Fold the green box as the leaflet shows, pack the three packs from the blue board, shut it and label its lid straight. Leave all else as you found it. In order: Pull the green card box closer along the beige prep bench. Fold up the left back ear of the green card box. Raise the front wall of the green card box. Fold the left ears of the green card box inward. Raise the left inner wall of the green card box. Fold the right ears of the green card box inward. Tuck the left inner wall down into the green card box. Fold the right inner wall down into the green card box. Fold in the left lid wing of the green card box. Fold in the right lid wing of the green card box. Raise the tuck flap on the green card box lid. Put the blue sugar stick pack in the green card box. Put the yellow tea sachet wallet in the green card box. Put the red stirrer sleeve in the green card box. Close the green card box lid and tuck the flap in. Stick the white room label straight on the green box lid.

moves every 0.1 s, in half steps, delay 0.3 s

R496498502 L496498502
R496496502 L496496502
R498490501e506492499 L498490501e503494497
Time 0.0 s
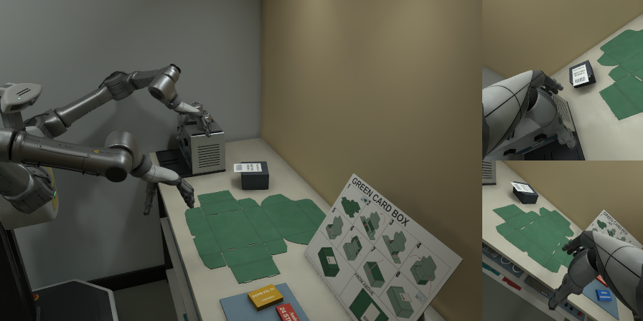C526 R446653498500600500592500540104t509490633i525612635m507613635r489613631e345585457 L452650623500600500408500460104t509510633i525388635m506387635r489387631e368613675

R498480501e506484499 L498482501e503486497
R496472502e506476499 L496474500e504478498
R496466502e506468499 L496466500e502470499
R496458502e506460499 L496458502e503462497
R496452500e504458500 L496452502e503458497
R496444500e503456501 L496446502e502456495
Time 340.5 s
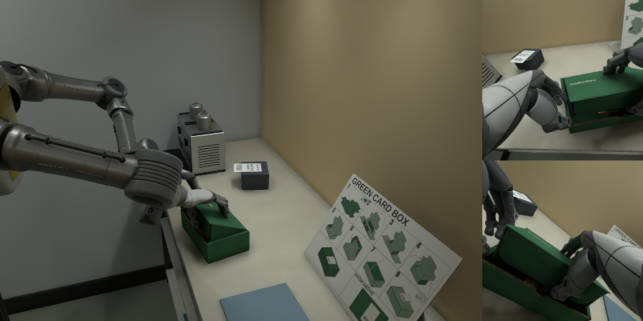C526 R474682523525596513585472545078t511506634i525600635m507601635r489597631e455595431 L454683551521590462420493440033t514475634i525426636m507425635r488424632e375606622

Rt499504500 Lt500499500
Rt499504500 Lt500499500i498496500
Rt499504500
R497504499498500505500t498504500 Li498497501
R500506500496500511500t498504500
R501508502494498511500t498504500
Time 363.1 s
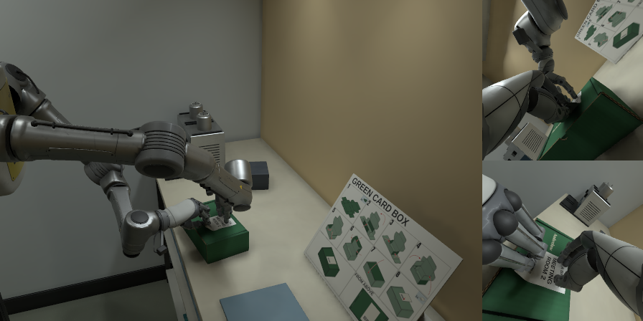C526 R485683530500600500470500595027t515529634i525572636m507572635r489572631e456586447 L470681518541569559428565474000t518456634i526443636m506444634r489447631e384650555

L502494506t500501500i501500500m500500499
L504492505i500499500m500499500r500499500
L503488501t500501500i500499500
L491486493t500501500i500498500m500499501r500498500
L476484484t500501499i500498500m500498500r500497500
L456482480t500503498i500494499m500494500r500493500
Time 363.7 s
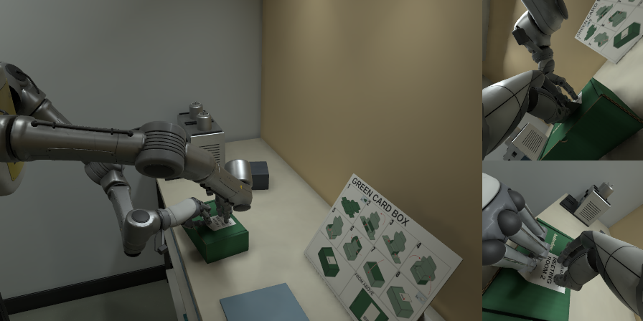C526 R485683530500600500470500595026t515530634i525572636m507572635r489572631e456586447 L471680518541570559428564474000t517457634i526442636m506443634r489446631e384650555

L439482479t499507498i499490499m500490500r500488501
Rt499497501i500501500 L420484486t499508499m500492501r500489501
L405490497t499508499i500495500e436544512
Ri500503501 L414498507t499506500e423552507
Rt500500499i500501500 L434500509e433542501
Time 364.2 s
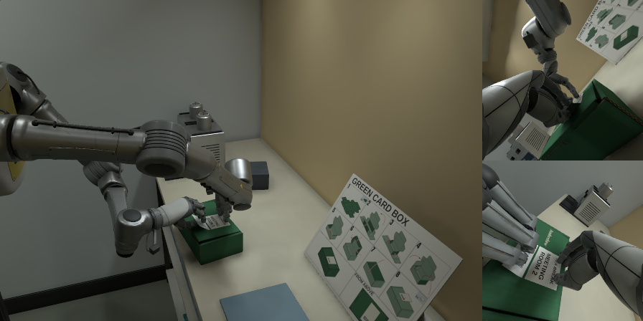C526 R485683530500600500470500595024t515531634i525570635m507572635r489572631e456586447 L462678515542569559428565474014t516465633i525434635m507435634r489436631e380653556

L459498507m500499500e458522499
Lt500502501
Lt500501501
Lt500500501
L498500501t500499501
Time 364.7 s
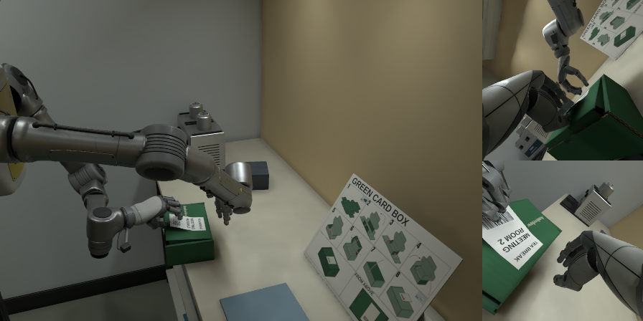C526 R485685530500600501470499595027t515529634i525572635m507572635r489572631e456588446 L445677516541570558428564474023t515471633i525432635m507432635r489432631e366662557

hold
L496500502t500499501
L497500503
L497500503
hold
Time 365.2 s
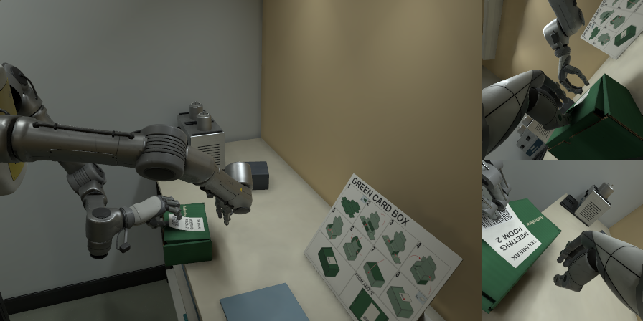C526 R485685530500600501470499595027t515529634i525572635m507572635r489572631e456588446 L446677516541570559428564474021t515469634i525432635m507432635r489432631e366662557

hold
R494480501
R486462497
R456464489497502499500
R423480479495502498500 Lt500500499
R408490472495500498500
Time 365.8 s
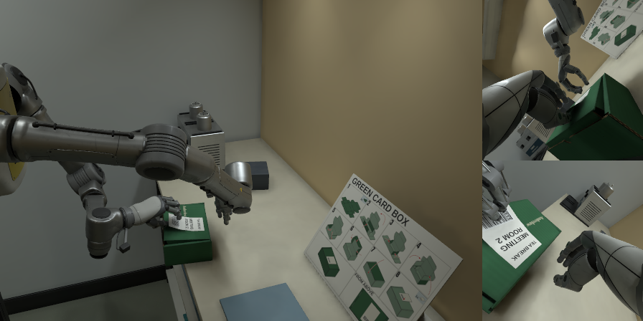C526 R485682530500600501470499595027t515529634i525572635m507572635r489572631e457584445 L446677516541570559428564474020t515468635i525432635m507432635r489432631e365662557

R410494473496498500500
R435506480 Lt500499500
R460514489498500501500
R481518495
R494518501
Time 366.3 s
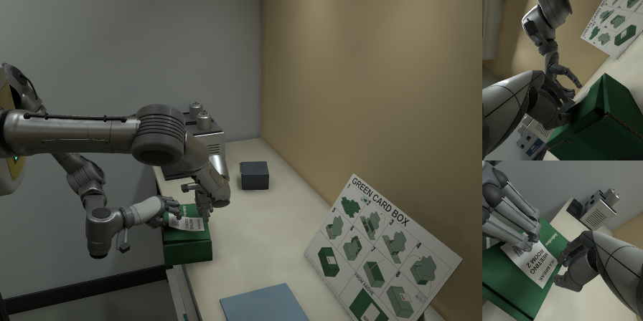C526 R466678523501600497470503595027t515529634i525572635m507572635r489572631e457573437 L445677516541570559428564474020t516468634i525432635m507432635r489432631e365662557

R496516502
R498512501
R498510501
R497508499
R499508498i500501501
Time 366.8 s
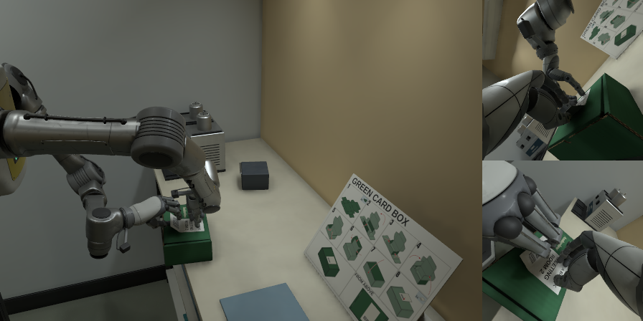C526 R462683522501600497470503595026t515529634i525571635m507572635r489572631e457576437 L445677516541570559428564474019t516467634i525432635m507432635r489432631e365662557

hold
R499508498i501502501m500502501
hold
hold
Ri500503501 L492498501
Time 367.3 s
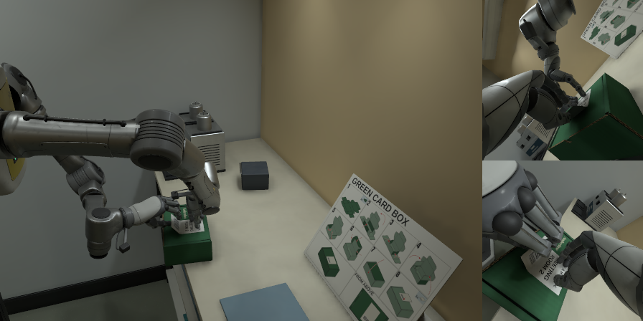C526 R462683523501600498470503595026t515529634i525571635m507571635r489572631e457577437 L445677516541570559428564474019t516467634i525432635m507432635r489432631e365662557

R500508500m500502501 L486494502e484510498
R512508503m500502502 L484494503e477514497
R527508508m500503502 L486494502e479512496
R540510511i500504501 Le488506498
R543510514
R546510515 L499500503
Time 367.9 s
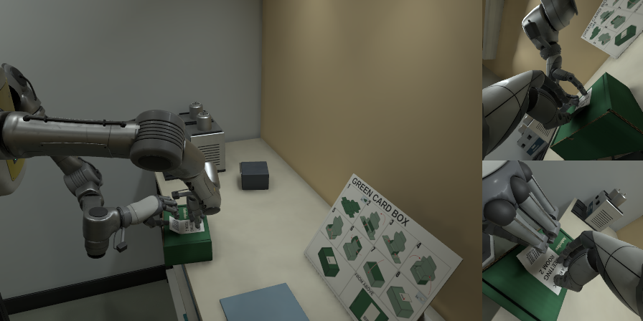C526 R464683523501600498470503595026t515529634i525571635m507571635r489572631e457578438 L443676516541570559428564474019t516467634i525432635m507432635r489432631e361664556

R546512515
R545512513
R544512511m500499499
R540512513i500505502m500498499
R533508512
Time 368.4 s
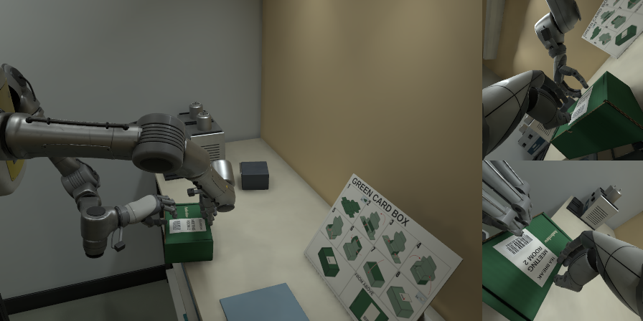C526 R475683527500600498470502595027t515529634i525570635m507574636r489572631e457582443 L442676516541570559428564474019t516467634i525432635m507432635r489432631e361664556

R517498508i500499499
Ri500497499
L496498500
hold
hold
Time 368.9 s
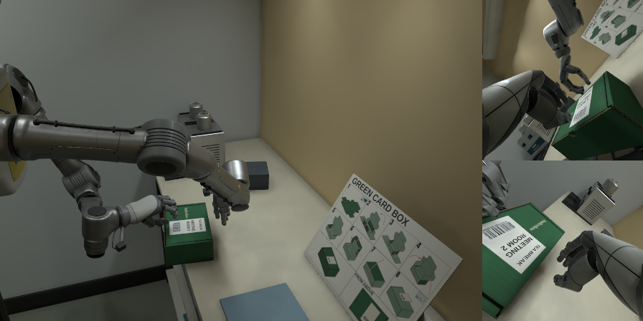C526 R483685529501600497470503595028t515529634i525574636m507572636r489572631e456585447 L443676516541570559428564474019t516467634i525432635m507432635r489432631e361665556

hold
R498498501
R498498501 L498498501
hold
hold
